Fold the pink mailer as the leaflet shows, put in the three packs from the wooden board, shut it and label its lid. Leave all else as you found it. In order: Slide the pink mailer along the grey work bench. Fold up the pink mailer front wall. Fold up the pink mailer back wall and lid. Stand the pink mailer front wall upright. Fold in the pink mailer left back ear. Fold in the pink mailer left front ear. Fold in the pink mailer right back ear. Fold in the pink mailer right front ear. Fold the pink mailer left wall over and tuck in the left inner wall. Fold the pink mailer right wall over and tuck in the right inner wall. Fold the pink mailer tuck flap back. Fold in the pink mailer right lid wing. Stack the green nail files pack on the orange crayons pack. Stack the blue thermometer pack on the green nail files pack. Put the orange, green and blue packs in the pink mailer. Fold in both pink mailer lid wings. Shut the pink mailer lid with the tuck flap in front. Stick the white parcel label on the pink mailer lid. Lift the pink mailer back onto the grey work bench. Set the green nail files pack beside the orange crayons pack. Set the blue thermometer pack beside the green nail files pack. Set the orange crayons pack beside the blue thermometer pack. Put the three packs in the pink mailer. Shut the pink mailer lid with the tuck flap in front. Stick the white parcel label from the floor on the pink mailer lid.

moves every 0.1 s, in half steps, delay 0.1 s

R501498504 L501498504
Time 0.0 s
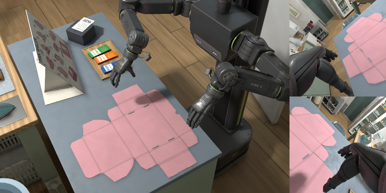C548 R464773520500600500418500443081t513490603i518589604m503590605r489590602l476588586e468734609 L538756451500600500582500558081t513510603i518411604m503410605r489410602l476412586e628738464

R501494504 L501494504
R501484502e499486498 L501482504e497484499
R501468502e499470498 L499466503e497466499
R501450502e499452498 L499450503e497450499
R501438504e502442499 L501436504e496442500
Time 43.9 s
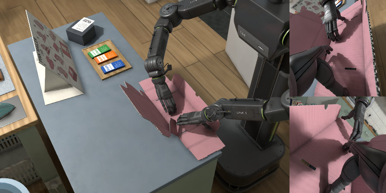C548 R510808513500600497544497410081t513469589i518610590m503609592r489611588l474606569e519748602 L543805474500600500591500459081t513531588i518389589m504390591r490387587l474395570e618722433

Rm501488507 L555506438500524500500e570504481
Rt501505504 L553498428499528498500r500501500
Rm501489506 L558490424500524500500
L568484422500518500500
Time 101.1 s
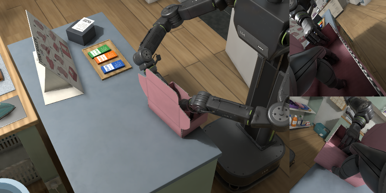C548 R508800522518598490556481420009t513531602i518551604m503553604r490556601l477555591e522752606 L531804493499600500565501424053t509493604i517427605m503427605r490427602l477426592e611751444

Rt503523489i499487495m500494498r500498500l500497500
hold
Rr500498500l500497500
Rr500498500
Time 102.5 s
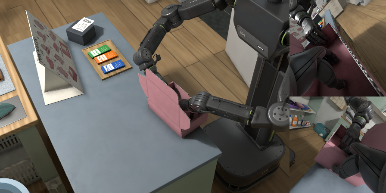C548 R508800522518598490557481420004t514532602i518548604m503550604r489551601l477552591e522752606 L531804493499600500565501424053t509493604i517427605m503427605r490427602l477426592e612751444

R506500498527498487500t501516494i499492498e484472459
R507500497538496483500t501515495i499493498m501499500e477456440
R506502498542496481500t502514495e477450430
R506508498534496487500i500494498
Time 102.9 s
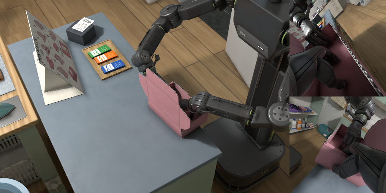C548 R509800523525597505557490419005t512532603i517548605m504550604r489550602l477551591e519746598 L531804493499600500565501424053t509493604i517427605m503427605r490427602l477426592e612751444

R504518499521498492500e494482457
R504524500t503513495e499494475
R504528500t503512496e499498481
R505530502t502512495i499493497m499498499
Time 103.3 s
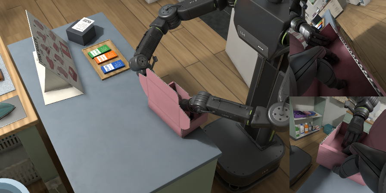C548 R509801523529594516558496418005t513532603i518549605m504550604r489550602l477551591e518743593 L531804493499600500565501424053t509493604i517427605m503427605r490427602l477426592e611751444

R505528502504500499500
hold
hold
hold
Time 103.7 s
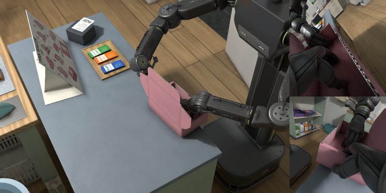C548 R509802523528595516558496419005t513531602i517548604m503550604r489550602l476551591e518742593 L531804493499600500565501424053t508493604i517427605m503427605r490427602l477426592e611751444

hold
R503516503t501515494i500492497m501498499r500498499 L503480497t504498501i501504500m500504500r500508500l500507500
R503512503503500497500t502521490i500488495m501496498r501497499 L502444495t505489500i501509500m501506500
R501506504502500499500t502522490e498492501 L499436496t504478497i500515499m501509499
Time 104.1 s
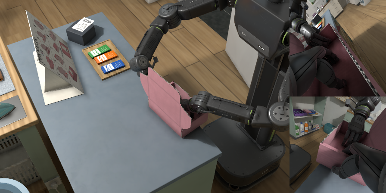C548 R509802523527595516558497419005t514532602i517548604m504550604r489550602l476551591e517742594 L532803493500600500565500424050t511492604i517429605m503428605r490431602l477431593e611750443

R501502502502502499500t502523490i500487495m500495498e497488499 L497448499t503470493i500517498m500510499r500503500l500502499
R490500497502506499500t502522490r500497499e498490490 L494440496t500503501i500501500m500501501l500500499
R488502496e501498487 L493446494t499512503i500496501m500501501r500502500l500501500
Ri498486494e501498487 Lt499516503i500493501r500501500
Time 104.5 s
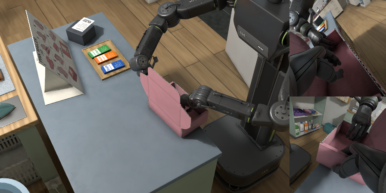C548 R508801522527595515557497418004t514533602i519549605m504550604r490550602l477551591e517741594 L531792492500600500565500424023t513474603i518441605m503436605r490435602l477434591e611745441

hold
L501496502
hold
R501500502500500500500
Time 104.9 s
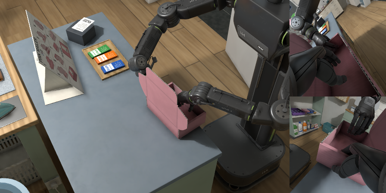C548 R507801522527595515556497417004t514533602i519549605m504550604r490550602l477551591e517740593 L530789492500600500565500424036t513485604i518436605m504436605r490436602l477435592e610744441

hold
hold
R503500501 L503500501
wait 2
R499500498500502500500 L499484498
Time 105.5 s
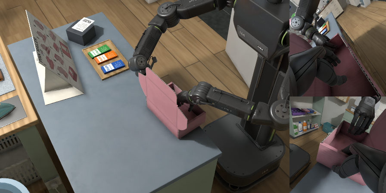C548 R507801522527595515556497418004t514533602i519549605m504550604r490550602l477551591e517740593 L530789492500600500565500424036t513485604i518436605m504436605r490436602l477435592e611744441

R493502494501506497500 L494462496
R481502490501510497500i497485493m500494497 L488428492501496504500
R471502486501514497500 L482398488503488507500
R463502482500516500500 L480392486505478513500
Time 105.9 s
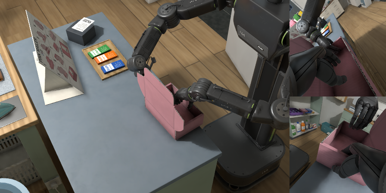C548 R504801520529595514553496415004t513533602i516549605m504550604r490550602l477551591e517741591 L528779490498600501567501425036t513485604i518436605m504436605r490436602l477435592e610740440

R460502481500516500500 L478404487509468518500
R471502486500512500500 L479420491511460522500
R484502491 L482430492512458521500
L482434492512458521500
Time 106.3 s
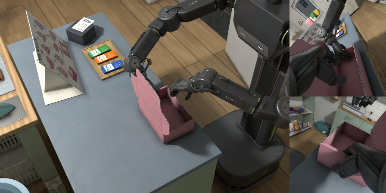C548 R498801518530595512546496412004t513533602i515549605m503550604r490550602l477551591e518741586 L524764488487599504580513441036t513485604i518436605m504436605r490436602l477435592e612736438

L483436494513458523500e513486490
L481438495511458524500
L483438494511458524500
L481438495511458524500
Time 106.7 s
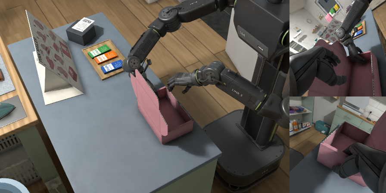C548 R498801517530595512546496411004t513533602i515549605m503550604r490550602l477551591e518741586 L520753487473596506589527464036t513485604i518436605m504436605r490436602l477435592e614734436

L481438495511458522500
L473440491509458522500
L465442488508456521500
L452446480504456522500
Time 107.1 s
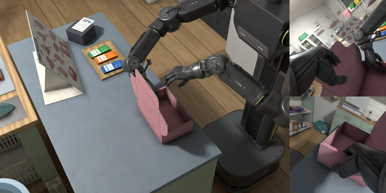C548 R498801517530595512546496411004t513533602i515549605m503550604r490550602l477551591e518741586 L515743485460592503591540489036t513485604i518436605m504436605r490436602l477435592e612734438

L439448476502454521500
L429452472499454520500
L424452470496454519500
L422454470496454517500
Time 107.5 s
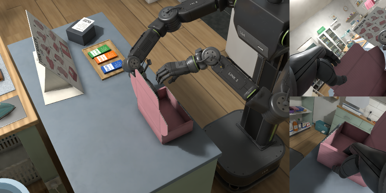C548 R498801517530595512546496411004t513533602i515549605m503550604r490550602l477551591e518741586 L504734480450586492585550513036t513485604i518436605m504436605r490436602l477435592e602734443

L423456468496454517500e429480549
L442466478497464514500
L467480487497478510500
hold
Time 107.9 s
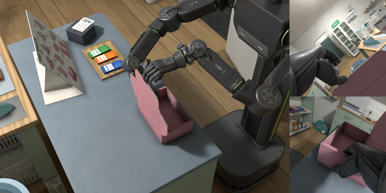C548 R498801517530595511546496411004t513533602i515549605m503550604r490550602l477551591e518741586 L493728476447582480577557530036t513485604i518436605m504436605r490436602l477435592e592731450

hold
hold
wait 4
L504500499
hold
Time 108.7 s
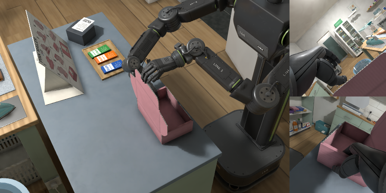C548 R498801517530595511546496411004t513533602i515549605m503550604r490550602l477551591e518741586 L492728476446582479576558531036t513485604i518436605m504436605r490436602l477435592e592731450

hold
hold
L502522506500504500500t500499500i500501500m500501500r500501500
L503544507500510500500t500495500i500505500m500505500r500505500l500504500
L503558507
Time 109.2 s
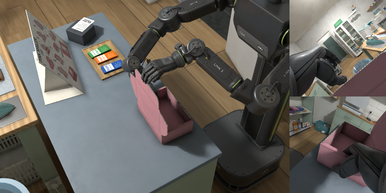C548 R498801517530595511546496411004t513533602i515549605m503550604r490550602l477551591e518741586 L493729476446582479576558530035t513485604i518437605m504437605r490437602l477435592e593733449

L503558503t500496500i500505500m500505500r500505500
L501556504t500496500i500505500m500505500r500505500l500504500
L501552502i500505500m500505500r500505500l500504500
L501538502t500497500i500505500m500505500r500505500l500505500
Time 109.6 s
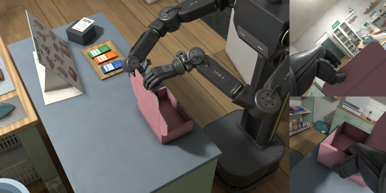C548 R498801517530595511546496411004t513533602i515549605m503550604r490550602l477551591e518741586 L493739476446582481577558527023t513479604i518444605m504444605r490443602l477440592e595739449

Lt500496500i500505500m500505500r500505500l500505500
Rt501521490r500497499 Li500505500m500505500r500505500l500505500
Lt500496500i500506500m500505500r500505500l500506500
Lt500496500i500506500m500505500r500505500l500506500
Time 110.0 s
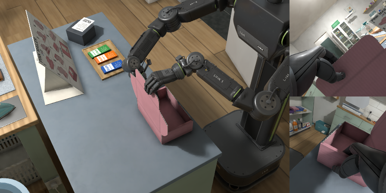C548 R498801517530595511546496411004t513533602i515549605m503550604r489550602l477551591e518741586 L493743477445582481577558527013t513475604i518449606m504450605r490450602l477446592e596740450

L503500501498500501500t500496500i500506500m500505500r500505500l500506500
L510502503494500513500t499500500i500501500m500505500r500505500l500506500e513512495
L517506506489500528500t500496499i500504498m500501499r500506500l500507500e525528492
L523510508487500537500t501489497i499507497m500501499e532544494
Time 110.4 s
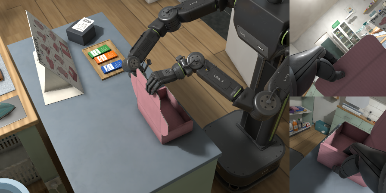C548 R498801517530595511546496411004t513533602i515549605m503550604r489550602l477551591e518741586 L493743477443579480575561526007t513474605i518452606m504456606r490456602l476454592e597742449

L523512510484500543500t501483494i499510496m500502498l501502499e533550498
L521516509485500544500t501481493i499509497l502503499e534558504
L517518506485500544500m500503498r500501500
L515520505485500544500l501503499
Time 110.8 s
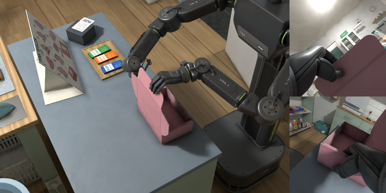C548 R498801517530595511546496411004t513533602i515549605m503550604r489550602l477551591e518741586 L496744478426562474558579520002t513471604i517455605m504458604r490459602l476455592e603750449

L510524505485500544500t501484494i500509497m500501500
L504528500486500546500i500508497
L499532498486500546500m500502499r500504498
L494536496485500544500e505542530
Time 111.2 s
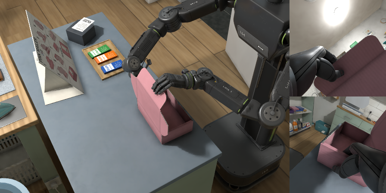C548 R498801517530595511546496411004t512533602i515549605m503550604r489550602l477551591e518741586 L498746479414542470540591514000t513470603i518457605m504457604r490459603l477456592e606758451

L489540494486500542500
Ri502484493 L481546490489500537500t501487495i499508497m500504498r502506497l500503499
L478548487490502530500
L484538491495502519500
